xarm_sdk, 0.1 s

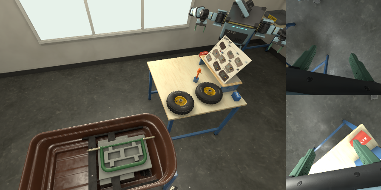R 371 -396 272, -1 1 -100, -21 98 1, 88. L 371 393 272, 0 -1 -100, 21 98 -1, 76. Base. Camera 2267 -82 1227, -55 -32 -77, -50 86 0
right.set_servo_cartesian([370.9, -395.9, 271.6, 179.5, -0.6, -167.9])
right.set_gripper_position(681)
left.set_servo_cartesian([370.7, 393.1, 271.9, -179.7, 0.2, 168.2])
left.set_gripper_position(588)
base.move(0.0, 0.0, 0.0)

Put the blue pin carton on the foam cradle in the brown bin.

right.set_servo_cartesian([370.5, -396.7, 271.4, 179.5, -0.5, -167.8])
left.set_servo_cartesian([370.3, 392.3, 272.4, -179.8, 0.2, 168.2])
base.move(21.7, 26.0, 0.4)
